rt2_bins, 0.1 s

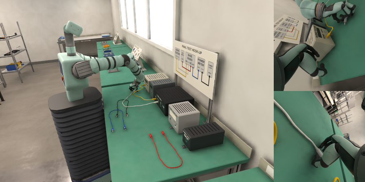R 509 19 848, 21 13 -97, -52 86 0, 15, tips 14 20 90, 14 58 91, 5 37 62. L 668 140 962, 40 -6 -91, -4 100 -8, 15, tips 14 -20 91, 14 -59 92, 5 -36 62. Base. Camera -135 -1375 1553, 40 82 -42, 88 -46 -7

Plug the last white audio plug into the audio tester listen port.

0 128 128 128 128 128 128 230 128 128 128 128 128 128 128 128 128 128 128 128 128 128 128 206 128 128 128 128 128 128 128 128 128 128 128 128
